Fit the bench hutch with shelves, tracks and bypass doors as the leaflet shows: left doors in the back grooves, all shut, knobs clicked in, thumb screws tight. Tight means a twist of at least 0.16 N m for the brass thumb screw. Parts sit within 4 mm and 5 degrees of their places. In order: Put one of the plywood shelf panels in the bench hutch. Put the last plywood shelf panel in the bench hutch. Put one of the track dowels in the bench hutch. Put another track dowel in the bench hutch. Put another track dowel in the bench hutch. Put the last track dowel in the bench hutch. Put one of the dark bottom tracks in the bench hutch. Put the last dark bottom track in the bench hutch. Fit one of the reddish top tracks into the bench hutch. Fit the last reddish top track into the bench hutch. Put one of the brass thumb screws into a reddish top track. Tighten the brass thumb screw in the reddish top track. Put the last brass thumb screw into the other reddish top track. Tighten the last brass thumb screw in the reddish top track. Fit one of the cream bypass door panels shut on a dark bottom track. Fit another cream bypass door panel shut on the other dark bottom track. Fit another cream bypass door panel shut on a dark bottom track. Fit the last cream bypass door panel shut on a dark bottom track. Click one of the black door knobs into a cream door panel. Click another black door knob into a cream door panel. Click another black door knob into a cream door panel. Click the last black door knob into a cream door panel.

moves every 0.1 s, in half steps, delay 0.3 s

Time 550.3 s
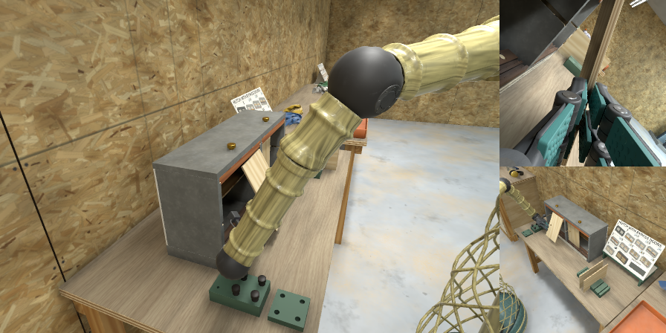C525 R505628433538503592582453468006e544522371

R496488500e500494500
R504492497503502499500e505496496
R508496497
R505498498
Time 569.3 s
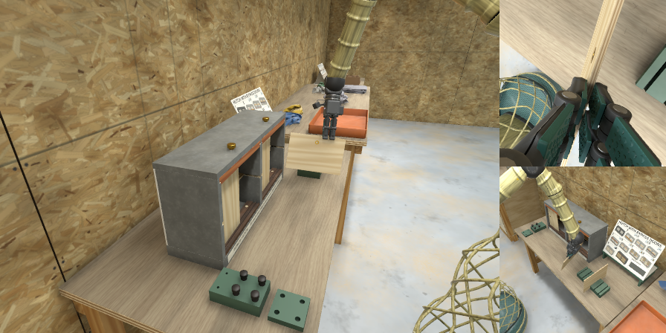C525 R579603538488592462504539592006e613441520

R452526402480480525500
R455526401479482527500e520566556
R455526401477482526500e518576557
R456526404477482526500e511584551
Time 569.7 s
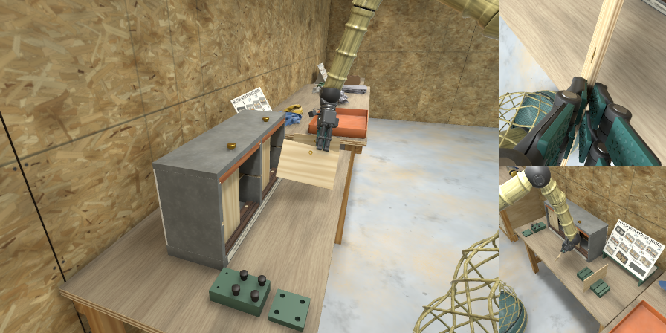C525 R568609517480581445484553583006e617450530

R454526403477482526500e503588545
R451524404476484528500e498592538
R446522406476488528500e493598530
R443522411476490528500e490604524
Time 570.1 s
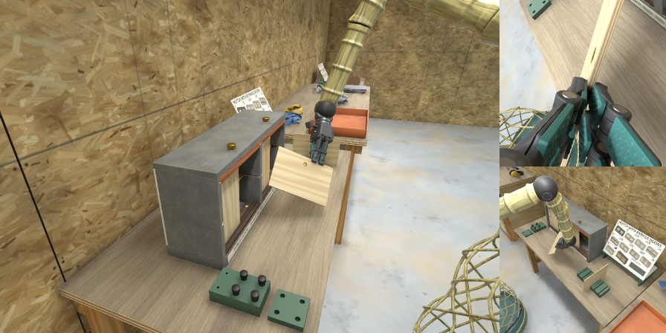C525 R559615496476567430463560571006e617467540

R439524414477492531500e484608517
R434524415477494531500e478610507
R429524420477496531500e472614497
R427522423476496533500e467608485
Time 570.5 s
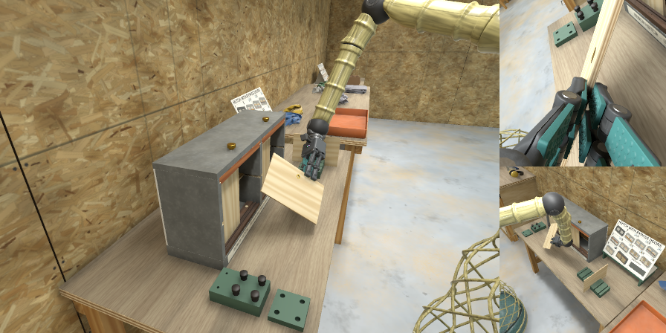C525 R547620476473549417444562555006e613488543

R424522426476498533500
R423524428477500531500e461610466
R423522432480502530500e462604460
R437518444482502526500e469588461
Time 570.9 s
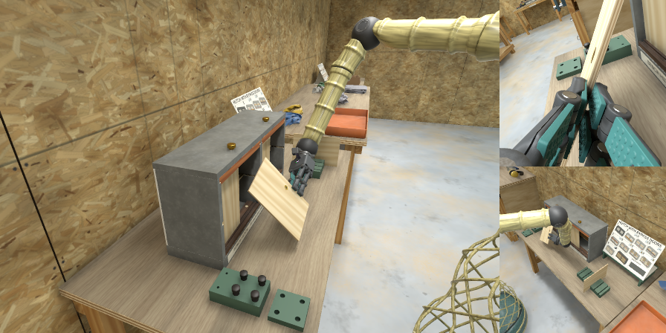C525 R532626458469527409428556541006e605510539

R453514457487502520500e477568467
R475508475492502511500e488540480
R491502491
hold
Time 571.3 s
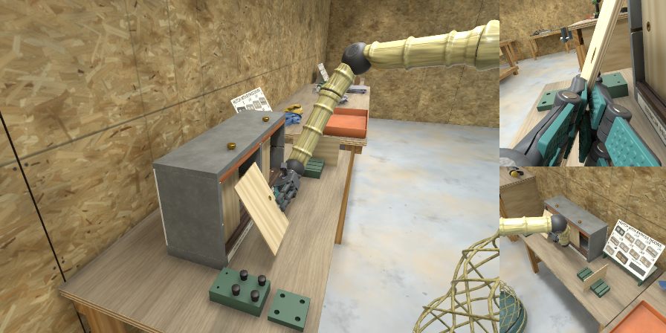C525 R517630445466507406417546533006e598528531

R501500498
hold
hold
R486496506499498502500
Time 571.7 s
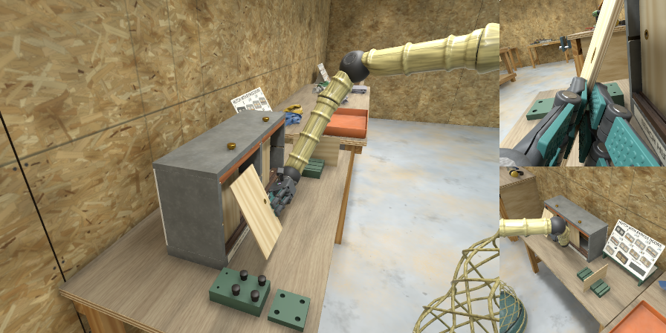C525 R515631443465504406416544533006e597530530

R471494512
R466492514502498501500
R471492512
R485488508
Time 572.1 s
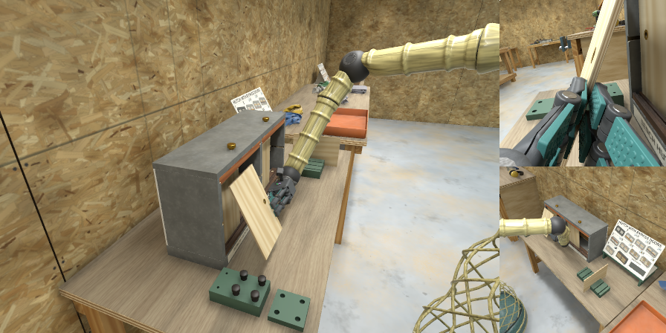C525 R513630444466504406416543532006e595530528

R497490501
R504492497497500501500
R506496497496498503500e504508502
R505494496e508506506
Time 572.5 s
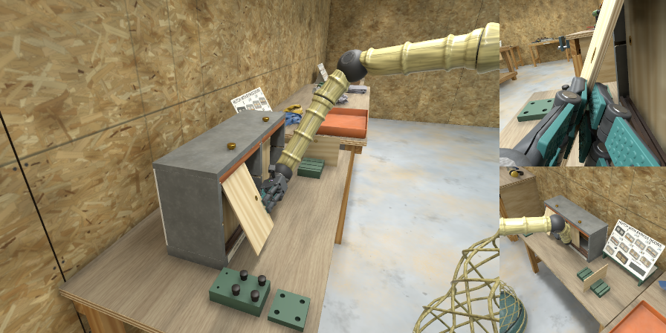C525 R508628446466505406416543532006e594528527

R501494498501502503500e507502508
R495498502503504506500
R486500506507506513500
R483502507508510515500
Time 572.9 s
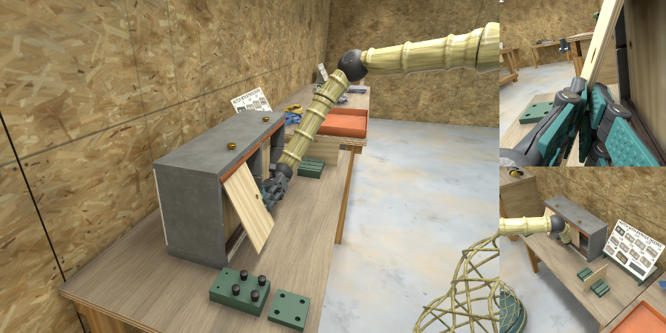C525 R509628445467503406416544531006e595529528

R483504507509514514500
R485502508509516514500
R485502508509518514500
R486502506507518513500
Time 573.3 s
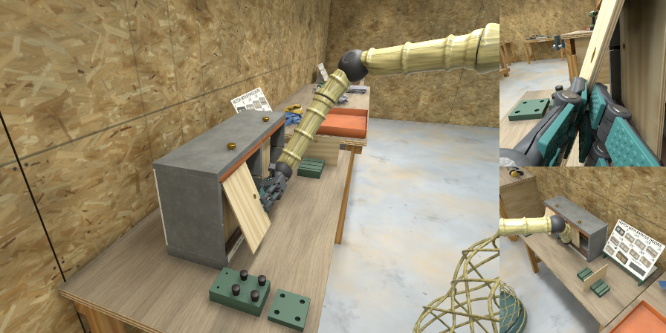C525 R506628447462506408414535538006e596529529

R486500504505516512500
hold
hold
hold
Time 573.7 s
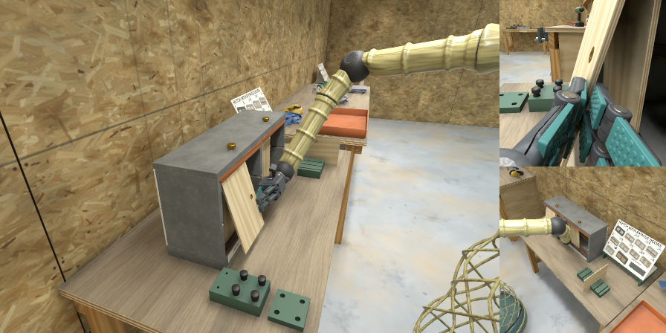C525 R502629448453508412416525548007e598531531

R493496501502512505500
R485496503506518510500
R483496507507520513500e528522519
R481496506507522513500e532526521
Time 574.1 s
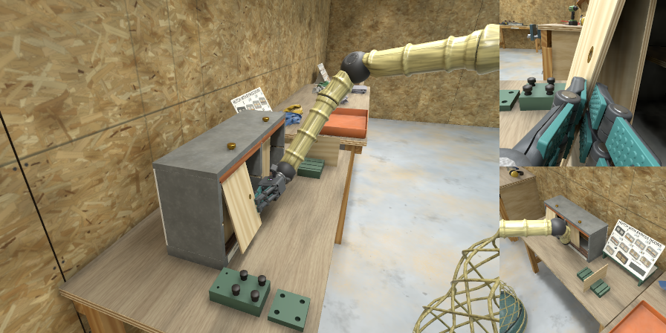C525 R502629448450508414417523550007e599531532

R480498508506524514500e531530519
R480498508506522514500e528534515
R483500507504520514500
R486502506502518513500
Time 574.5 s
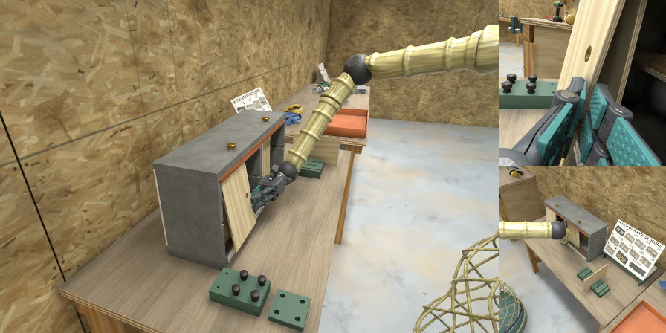C525 R498629450439508421422512562008e604536535

R491500504499514506500
hold
hold
R500500500
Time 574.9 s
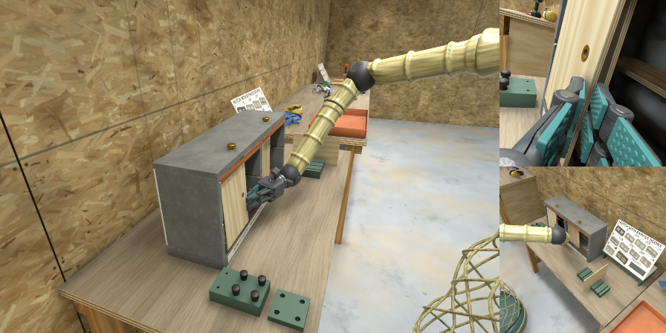C525 R494629451430505429429501571009e607541536

hold
hold
R500500500499502497500
R502500501
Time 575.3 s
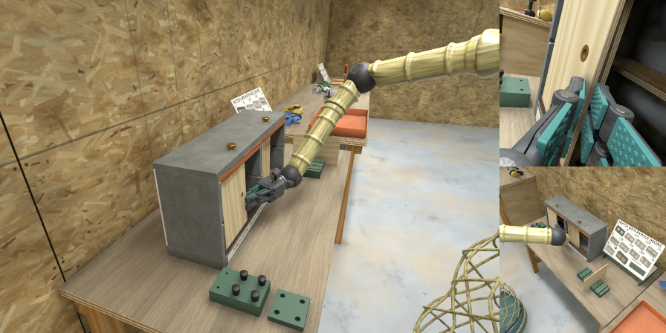C525 R494629451429504430430501571009e608541536

R502502501502502496500
R502502501502502496500
hold
R500502500502502496500
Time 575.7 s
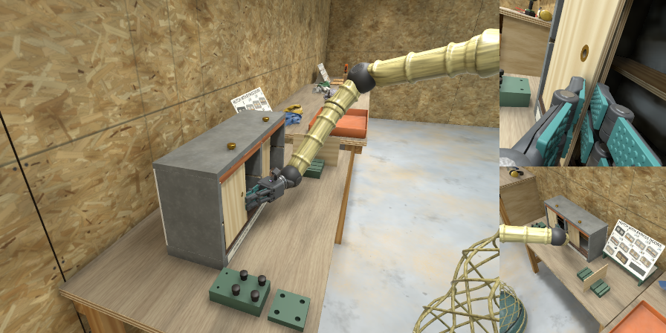C525 R494629451429505430430501571009e608541537

R499502502504502497500
hold
R497502501
R496502503504504497500
R496502503505504498500
hold
R497500501
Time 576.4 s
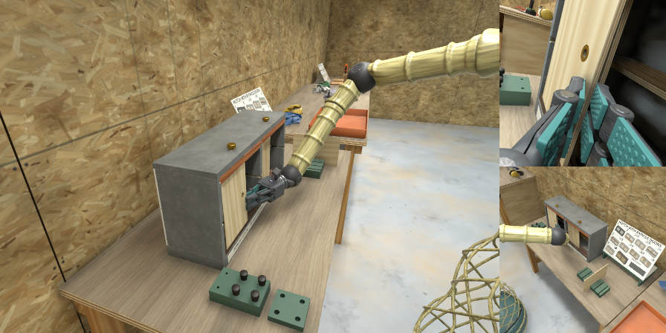C525 R494629452429505430430501571009e608541537

R497500501504502500500
hold
R497502501
R493502501504502502500
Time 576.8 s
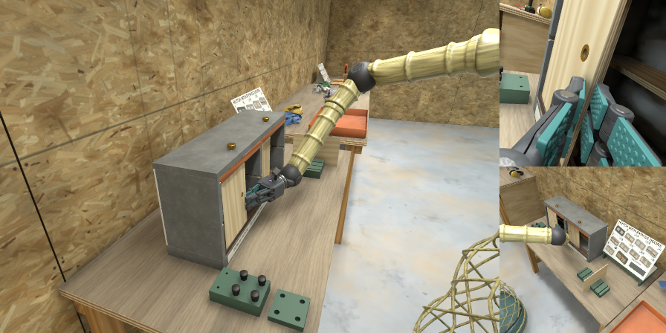C525 R494629452429506430430500572009e608540537

R490502502503502504500
R493502501
R496504498496504503500
R500506496495504502500
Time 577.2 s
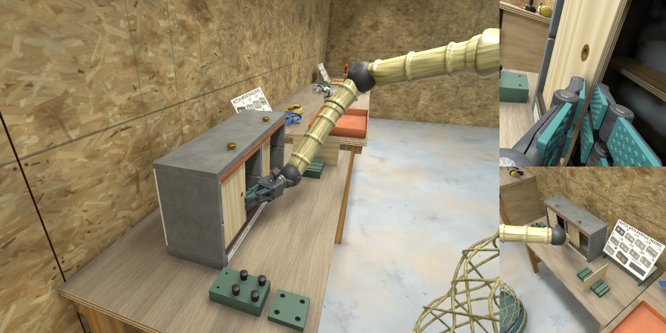C525 R493630452429506430430497571009e607541536

R500504496495504502500
R500502496496502500500
R501500498
hold
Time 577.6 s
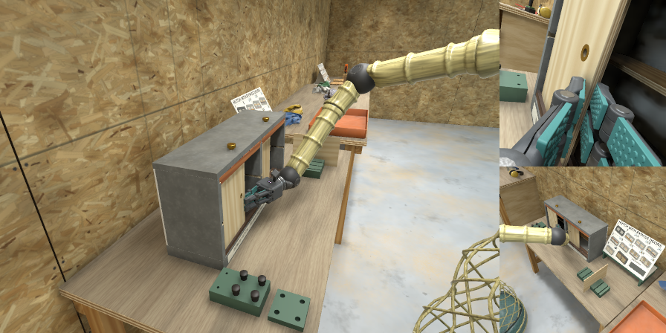C525 R493631452428504430430498572009e607543535

hold
R501502498499502497510
hold
hold
R500498500
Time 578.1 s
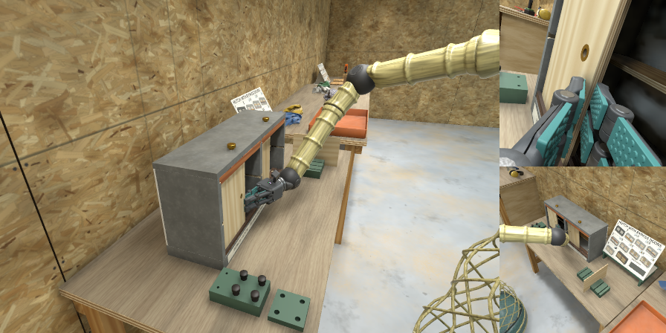C525 R493631452428504430430499572010e607542535

R502498501
R513498509
R527498512e524502519
R539498491
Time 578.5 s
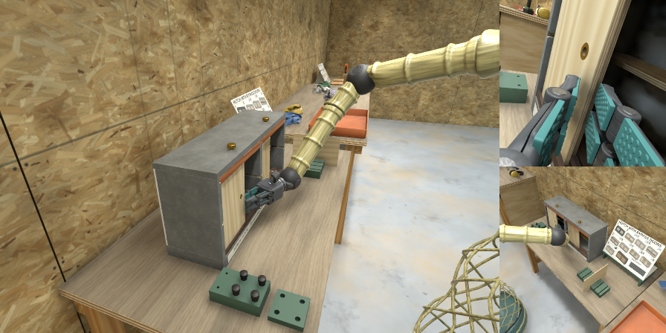C525 R493631452428504431431500572019e607543535

R539500460499502502500
R507498431499506502500
R475500414499508502500e477540467
R460500409499510502500e469548456
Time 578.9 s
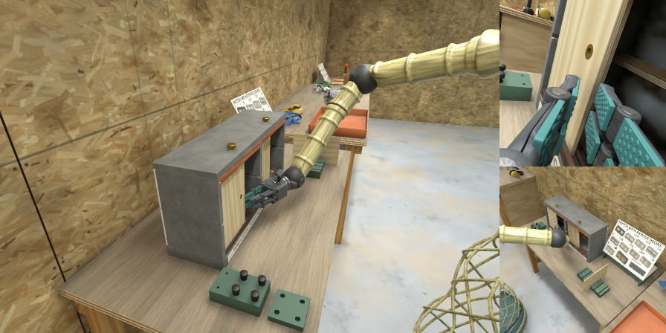C525 R499631451428504431431500572019e612544539

R458500412499510502500e468546454
R458498417499510502500
R461500425499510502500
R463498451
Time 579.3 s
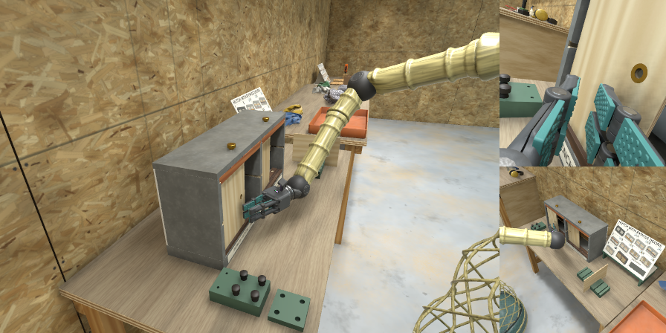C525 R494631433423502436436500577019e606552530

R471500487
R491500520
R508500545500502500500e521494525
R516500563e532488537
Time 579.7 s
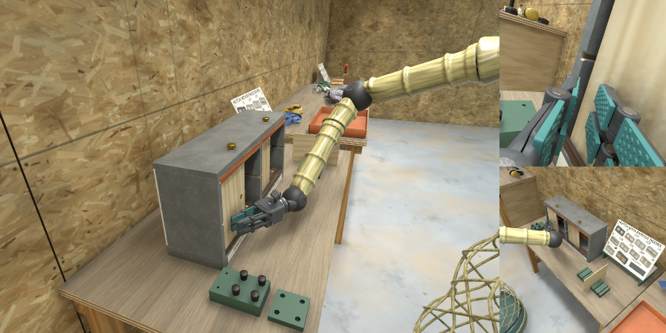C525 R486631420420501440440499580018e600557523

R521500568e532484537
R523500569e530480536
R523500569e530480536
R523500569e531484535
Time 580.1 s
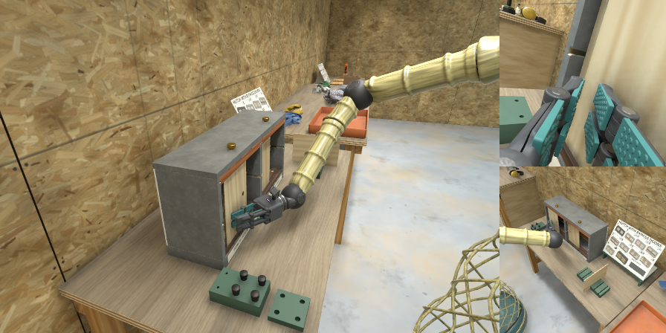C525 R489631429420501440440499580017e605554529

R523498569
R520498560
R517500550
R513500543
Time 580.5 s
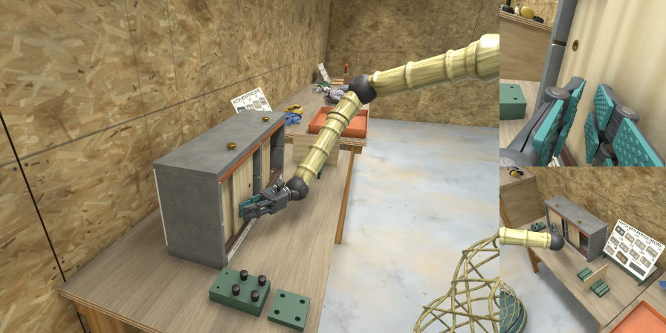C525 R494631443420501440440499580017e611550536

R510498537
R506500523
R501500512
hold
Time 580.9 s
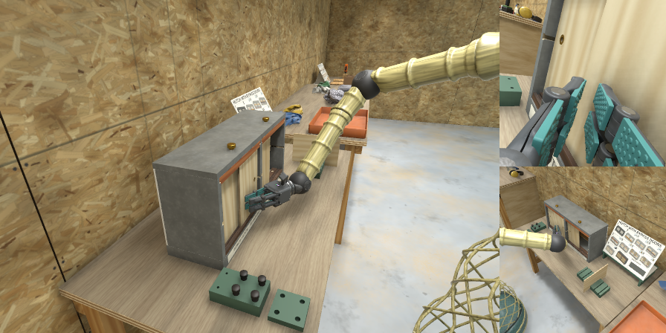C525 R498631453420501440440499580017e615547540

hold
R521496495e519504512
R544492489501500498500e532502521
R562490503502496492500
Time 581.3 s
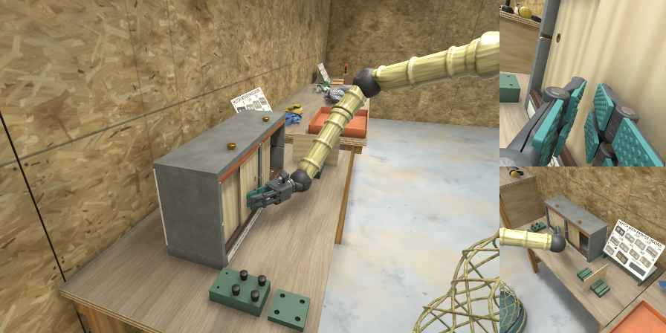C525 R499631455420501440440499580017e615547540

R565484523503492486500
R558482553506488476500
R547480577507484470500
R542478592508486463500e549406544
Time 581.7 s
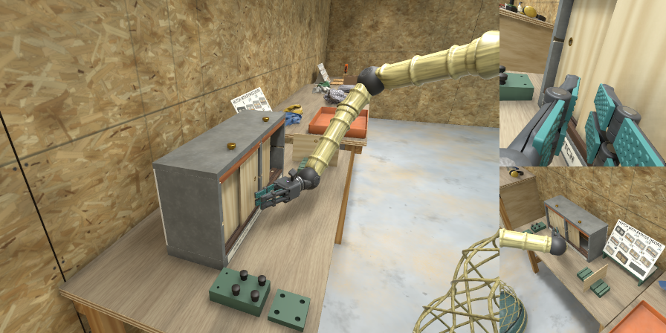C525 R510629456422506438438502579019e624543547

R542480592511490463507e555416541
R537482583511494467500e543424530
R529482570510496473500e523426517
R524484562509498475500e505418507
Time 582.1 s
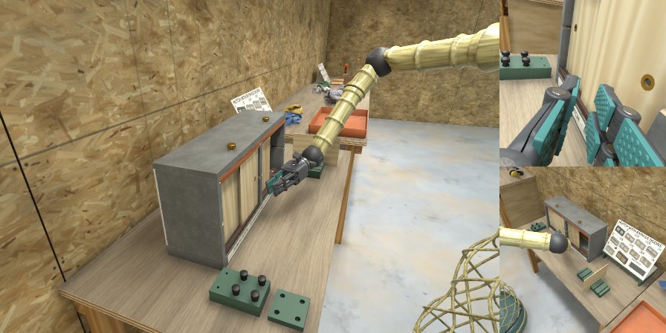C525 R520625474431528433434513574019e634524557

R525484563509500475500e498410499
R527482564511500474500e496408495
R528482567511502474500e488406489
R529482570512506473500e483400482
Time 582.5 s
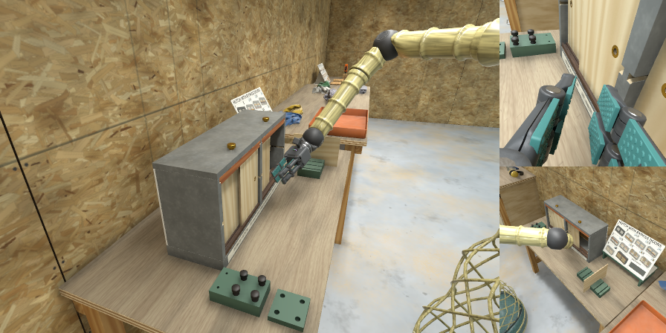C525 R526621488438544435436521574026e638508559

R530478572512508473500e479396475
R534476577513508471500e477390467
R540472587516512470500e458370446
R548470593517516468500e447362429
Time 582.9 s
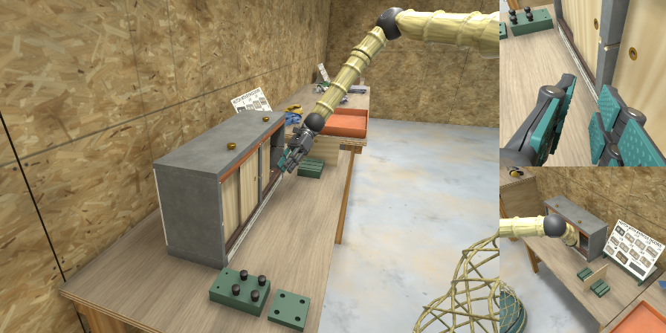C525 R533617503446560441444526578026e636488557

R553466596517520468500e455374427
R556468595517522468500e466396432
R560472595516524470500
R563476594515524472500
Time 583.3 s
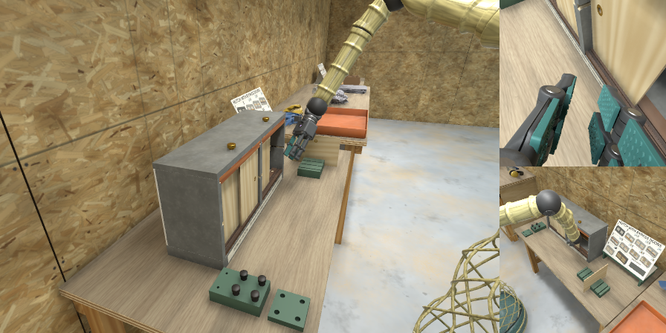C525 R543611523454576454459528587026e629463545

R566482594515524472500e461438437
R568486590515526472500e460454443
R568490590512526473500e451470443
R567496592510526472500e443486445
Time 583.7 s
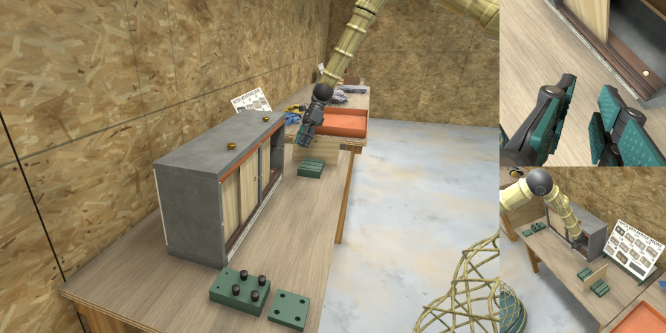C525 R556606543464588470481525595026e624447533

R569502593510528472500e439502449
R566506594512528473500e436516455
R566510594512526473500e432532457
R563512594513526471500e431546464
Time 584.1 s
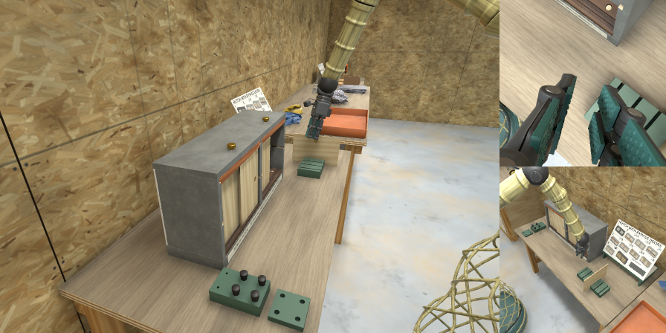C525 R571605562477596483505519598026e614444523

R563514594513526471500e434558472
R555512588513524475500e443558479
R544510571510518481500e456554486
R529506547507512486500e469540490
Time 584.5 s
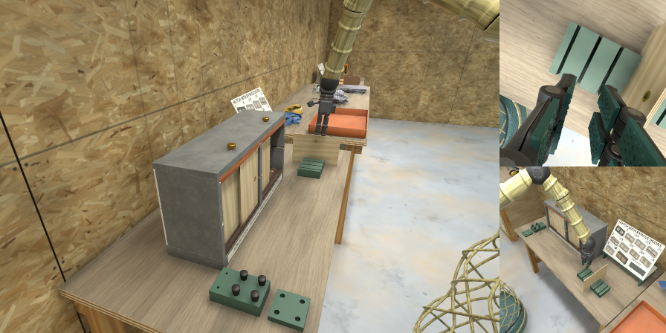C525 R585608582494600493526508596026e600453516

R514502521
R504498505504502497500
hold
hold
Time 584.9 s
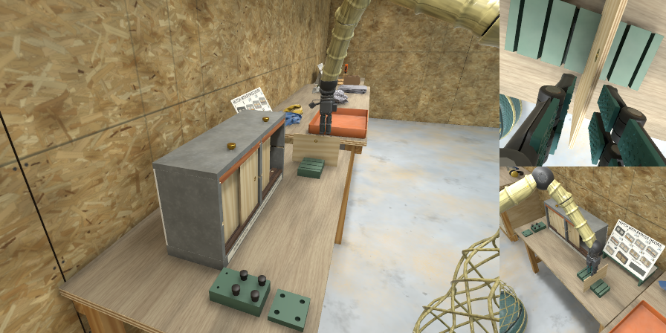C525 R591610592504600498536500593026e594461515

hold
R503514504496500503500
R506528506494500503500
R507536504494500503500
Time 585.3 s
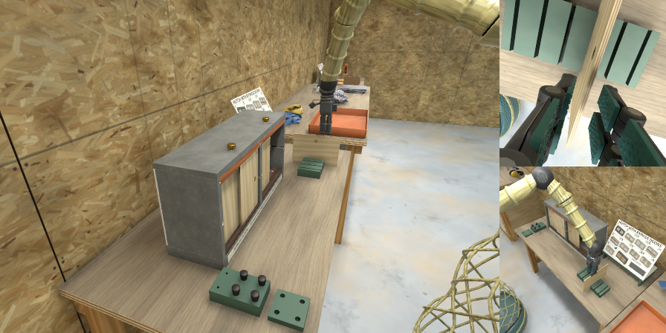C525 R591610592504600499536499593026e594461514

R503534499
R499520497
hold
hold
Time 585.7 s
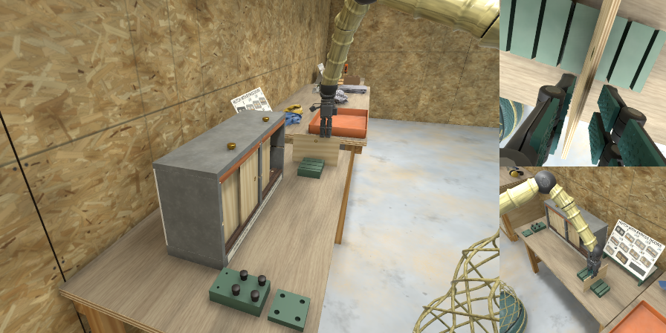C525 R592617593503600495536504593026e595466519

R501496498500500500474
Re504498502
hold
hold
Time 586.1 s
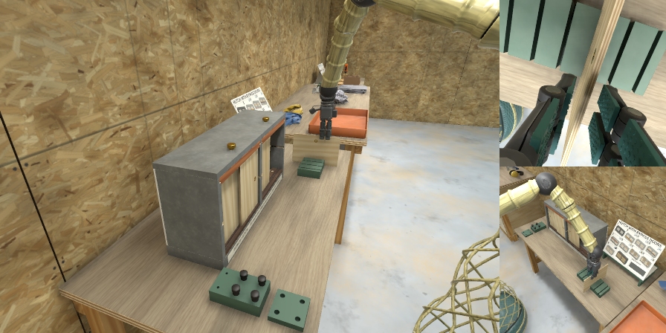C525 R592617593502600495536504593025e595467520

R501498498
hold
hold
R501474498
R501450498e504464484
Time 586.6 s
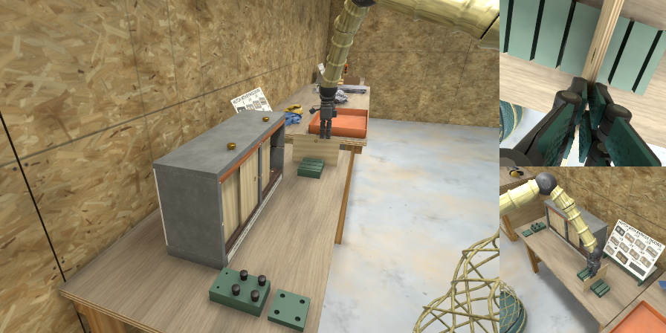C525 R592617593503600495536504593006e596467520

R500428496498496499500e509450480
R504422488496492500500e512448481
R502424479487482500500e518450487
R502434474480474499500e517462493
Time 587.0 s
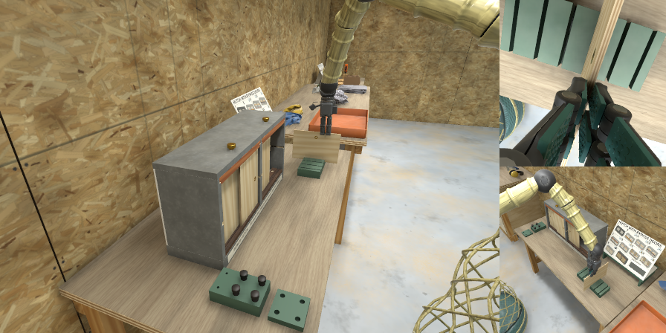C525 R592609593503600495535504593006e596461517

R501444473478472499500e502480488
R498450474477472501500e493492487
R494454472474470502500e487504486
R492460473474470502500e490506493
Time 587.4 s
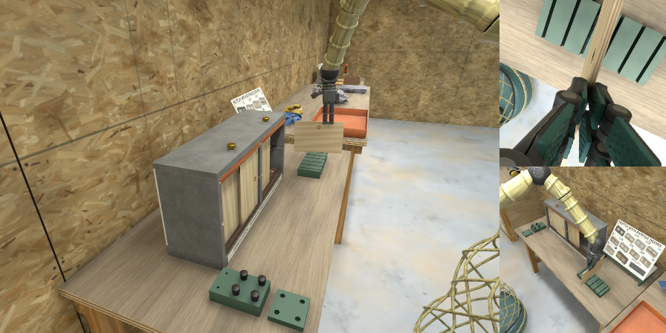C525 R593594588505598483519516597006e599452514

R489466474475472505500e503502504
R486470475474472507500e500506504
R483478473474474507500e490518502
R477482470476474508500
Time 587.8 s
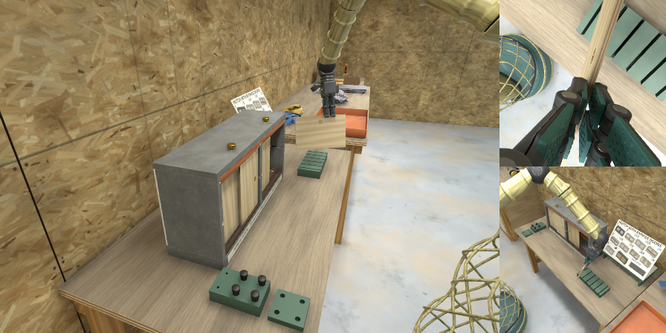C525 R591586583509594467498533594006e598452512

R475488466475474509500e499516511
R478492465472474510500e488528505
R474500464471478512500e491530509
R470506459472480515500
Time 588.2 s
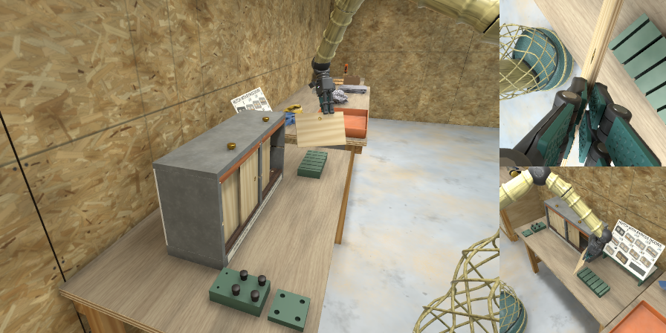C525 R586582576513587452478550584006e596455513

R470510455471480516500
R472516447471482516500
R468524440470486518500e512526529
R466530437469490520500e514530533
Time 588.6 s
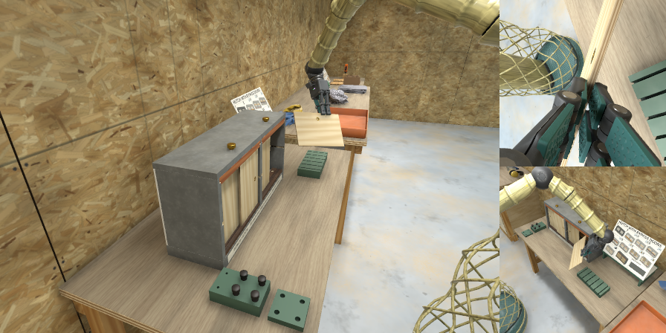C525 R580583568514576437459563566006e596461516

R466538432470496523500e514534534
R466544428470498523500e512538533
R465548425472502524500e513544536
R464552427471506525500e514552537
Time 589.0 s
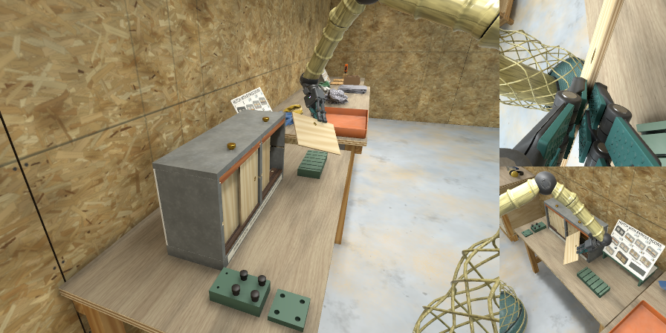C525 R573590554510562423445569548006e598467522

R465556429473510526500e516556538
R466558432474512527500e516562538
R465558438474514527500e517568536
R463558442477516526500e519574537
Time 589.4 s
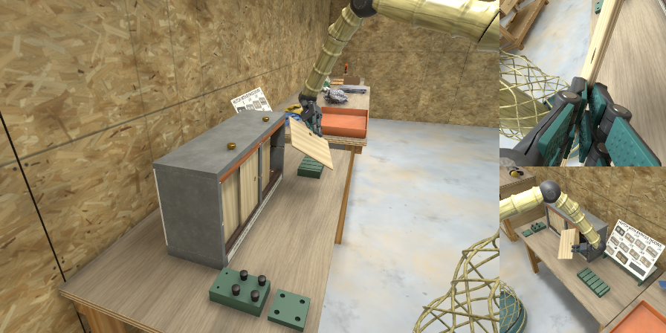C525 R565602539499545411434566535006e600478529

R459556449477516526500
R455558456479518527500
R453558464481518528500e521596529
R452556470481518528500e523600526
